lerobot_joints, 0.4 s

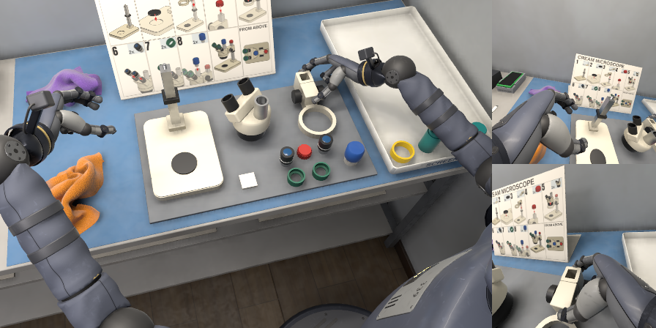R joints 13 37 -1 95 54 -51 43, 610 -315 852, 31 67 -67, 91 -42 0, 79, tips 15 1 125, 23 94 125, 6 95 125, -10 40 63, -21 39 57. L joints 57 24 -12 70 69 -81 22, 687 184 1047, -9 -74 -67, -99 13 0, 56, tips 15 -12 124, 24 -82 125, 7 -82 125, -10 -40 66, -21 -39 59. Torso joints 652. Base. Camera 158 287 1671, 39 -34 -86, -63 -78 2
{"right_j1.pos": 12.7, "right_j2.pos": 36.8, "right_j3.pos": -1.2, "right_j4.pos": 95.5, "right_j5.pos": 54.4, "right_j6.pos": -50.8, "right_j7.pos": 42.7, "right_grip.pos": 82, "right_thumb_x.pos": 15.1, "right_thumb_y.pos": 0.8, "right_thumb_z.pos": 124.8, "right_index_x.pos": 23.4, "right_index_y.pos": 94.4, "right_index_z.pos": 125.4, "right_middle_x.pos": 6.0, "right_middle_y.pos": 94.6, "right_middle_z.pos": 125.4, "right_ring_x.pos": -10.0, "right_ring_y.pos": 40.4, "right_ring_z.pos": 63.2, "right_little_x.pos": -21.0, "right_little_y.pos": 39.3, "right_little_z.pos": 56.8, "left_j1.pos": 57.5, "left_j2.pos": 23.9, "left_j3.pos": -12.2, "left_j4.pos": 69.8, "left_j5.pos": 68.7, "left_j6.pos": -80.7, "left_j7.pos": 22.4, "left_grip.pos": 58, "left_thumb_x.pos": 14.9, "left_thumb_y.pos": -11.8, "left_thumb_z.pos": 124.4, "left_index_x.pos": 23.8, "left_index_y.pos": -82.5, "left_index_z.pos": 125.3, "left_middle_x.pos": 6.8, "left_middle_y.pos": -82.3, "left_middle_z.pos": 125.3, "left_ring_x.pos": -9.8, "left_ring_y.pos": -40.4, "left_ring_z.pos": 65.7, "left_little_x.pos": -21.5, "left_little_y.pos": -39.1, "left_little_z.pos": 59.5, "t1.pos": 652.4, "forward.pos": 0.0, "left.pos": 0.0, "turn_left.pos": 0.0}

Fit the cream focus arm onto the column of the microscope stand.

{"right_j1.pos": 12.9, "right_j2.pos": 37.0, "right_j3.pos": -1.1, "right_j4.pos": 95.9, "right_j5.pos": 54.4, "right_j6.pos": -51.3, "right_j7.pos": 43.2, "right_grip.pos": 66, "right_thumb_x.pos": 18.1, "right_thumb_y.pos": 45.7, "right_thumb_z.pos": 118.5, "right_index_x.pos": 22.6, "right_index_y.pos": 70.3, "right_index_z.pos": 125.5, "right_middle_x.pos": 6.1, "right_middle_y.pos": 71.5, "right_middle_z.pos": 122.5, "right_ring_x.pos": -9.8, "right_ring_y.pos": 41.3, "right_ring_z.pos": 57.5, "right_little_x.pos": -21.1, "right_little_y.pos": 40.3, "right_little_z.pos": 52.5, "left_j1.pos": 57.5, "left_j2.pos": 24.0, "left_j3.pos": -12.2, "left_j4.pos": 69.9, "left_j5.pos": 68.7, "left_j6.pos": -80.7, "left_j7.pos": 22.4, "left_grip.pos": 58, "left_thumb_x.pos": 15.0, "left_thumb_y.pos": -11.4, "left_thumb_z.pos": 124.4, "left_index_x.pos": 23.8, "left_index_y.pos": -82.3, "left_index_z.pos": 125.8, "left_middle_x.pos": 6.8, "left_middle_y.pos": -82.4, "left_middle_z.pos": 125.4, "left_ring_x.pos": -10.1, "left_ring_y.pos": -40.5, "left_ring_z.pos": 65.9, "left_little_x.pos": -21.4, "left_little_y.pos": -38.9, "left_little_z.pos": 60.0, "t1.pos": 652.4, "forward.pos": 0.0, "left.pos": 0.0, "turn_left.pos": 0.0}
